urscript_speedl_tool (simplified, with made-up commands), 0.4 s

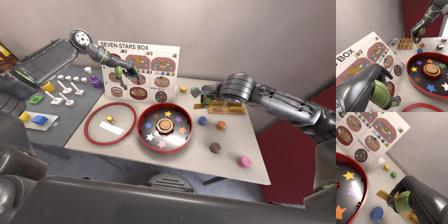R 163 395 337, 1 100 3, -7 -3 100, 0, tips 15 39 124, 16 54 126, 6 44 64, -10 42 57, -22 41 52. L -170 346 421, 20 94 -29, -84 1 -54, 33, tips 15 -14 124, 15 -80 125, 6 -43 74, -10 -40 66, -22 -39 60. Base. Camera 505, 0 80 60, 100 0 0

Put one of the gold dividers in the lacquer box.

right: speedl(in_tool([0.197, -0.071, 0.025, -0.02, 0.02, -0.21]), a=5)
right: rq_move(255)
right: set_thumb([0.000, 0.000, 0.000])
right: set_index([0.000, 0.000, 0.000])
right: set_middle([0.000, 0.000, 0.000])
right: set_ring([0.000, 0.000, 0.000])
right: set_little([0.000, 0.000, 0.000])
left: speedl(in_tool([-0.001, 0.001, 0.000, 0.00, 0.00, 0.00]), a=5)
left: rq_move(167)
left: set_thumb([0.000, 0.000, 0.000])
left: set_index([0.000, 0.000, 0.000])
left: set_middle([0.000, 0.000, 0.000])
left: set_ring([0.000, 0.000, 0.000])
left: set_little([0.000, 0.000, 0.000])
set_base([0.000, 0.000, 0.000])
